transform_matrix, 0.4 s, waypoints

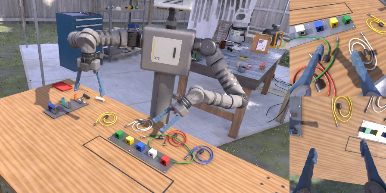R 564 -280 226, 0 0 -100, 0 100 0, 124. L 480 71 64, 45 -62 -64, -81 -58 0, 80. Camera 1476 206 712, -88 -20 -44, -26 96 9
right matrix: -1.000 0.001 0.001 0.564 0.001 1.000 0.000 -0.280 -0.001 0.000 -1.000 0.226; gripper: 0.124
left matrix: 0.374 -0.812 0.449 0.480 -0.521 -0.584 -0.622 0.071 0.767 -0.001 -0.642 0.064; gripper: 0.080

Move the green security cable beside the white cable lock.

right matrix: -1.000 0.001 0.001 0.564 0.001 1.000 0.000 -0.281 -0.001 0.000 -1.000 0.225
left matrix: 0.375 -0.810 0.451 0.481 -0.520 -0.586 -0.621 0.070 0.767 -0.002 -0.641 0.046; gripper: 0.014
